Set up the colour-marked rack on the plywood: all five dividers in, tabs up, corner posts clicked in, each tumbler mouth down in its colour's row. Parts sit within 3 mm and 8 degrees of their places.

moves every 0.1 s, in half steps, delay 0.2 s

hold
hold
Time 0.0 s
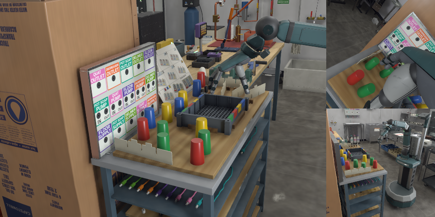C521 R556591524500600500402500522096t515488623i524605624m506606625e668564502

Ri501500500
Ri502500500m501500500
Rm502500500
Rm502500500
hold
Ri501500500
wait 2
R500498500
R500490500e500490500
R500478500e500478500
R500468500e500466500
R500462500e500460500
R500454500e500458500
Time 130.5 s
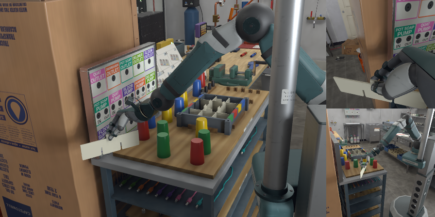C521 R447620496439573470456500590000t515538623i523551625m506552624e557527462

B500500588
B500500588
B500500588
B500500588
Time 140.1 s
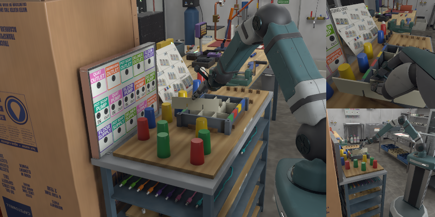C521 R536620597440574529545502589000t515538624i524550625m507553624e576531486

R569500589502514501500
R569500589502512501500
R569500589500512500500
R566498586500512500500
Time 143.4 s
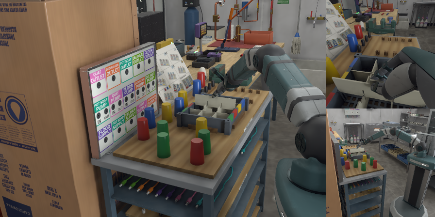C521 R560635633445574538558502581000t515538624i524550625m507553624e583563508

hold
hold
R500518500
R500536500
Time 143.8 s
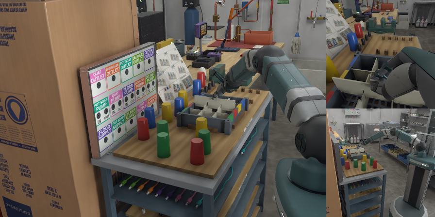C521 R560636633445574538558502581000t515538624i524550625m507553624e583563508

R500540500
R498534499
R499526497
R501516498
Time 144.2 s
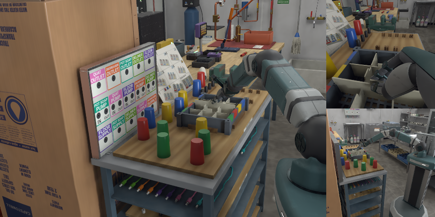C521 R559644633445574538558502581000t515538624i524550625m507553624e583568510

R500508500
hold
R500500500
hold
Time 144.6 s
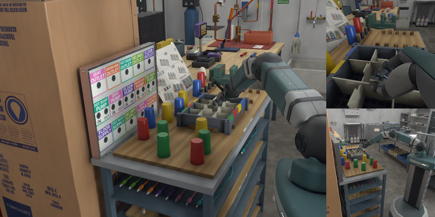C521 R559647633445574538558502581000t515538624i524550625m507553624e583569510

Rt501509497i498495498m500497499
Rt500503499i499498499m500499499
Rt500499500i500501500m500501500
Rt500497500i500503500m500503500
Rt500496500i500505500m500504500
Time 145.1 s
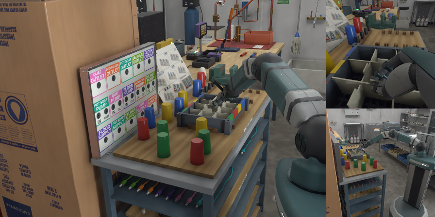C521 R559647633445574538558502581000t515537624i524551625m507553624e583569510

Ri500503500
Rt500499500i500507500m500503500
Rm500503501
R500494500
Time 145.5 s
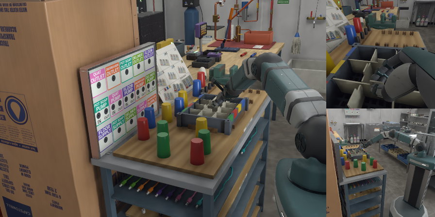C521 R559646633445574538558502581008t515534624i524555625m507557624e583569510

R500470500t500500501
R501444496
R507432485499494491500
R511434474496488482500t500494500i500506500m500506500
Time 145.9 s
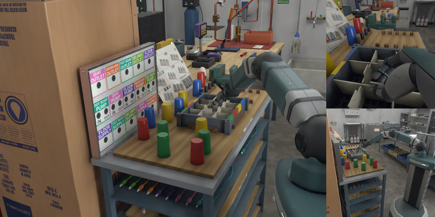C521 R560642633445574538558502581011t515534624i524560625m507560625e583565509

R513454467494482475500t500491500i500509500m500510500
R517476463492480472500
R517490463492478472500
R517494463492476472500
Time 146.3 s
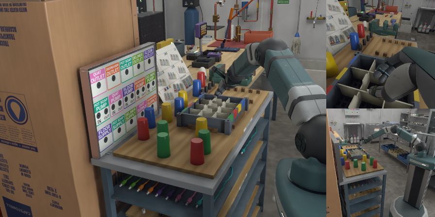C521 R562631627452583530550497587025t515527625i524567625m507567625e584553504

R517496461491476472500
R515498461492476472500
R515498461492476474500
R515498463492476474500
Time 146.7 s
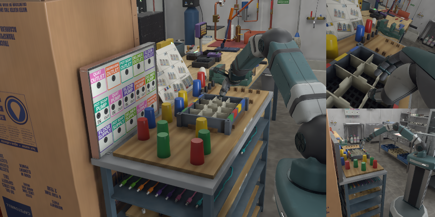C521 R567630618467593518533493594029t515525625i524569625m507570625e586547500

R517498461492474474500
R517500461491474476500
R515498461491474476500
R515498463491474478500
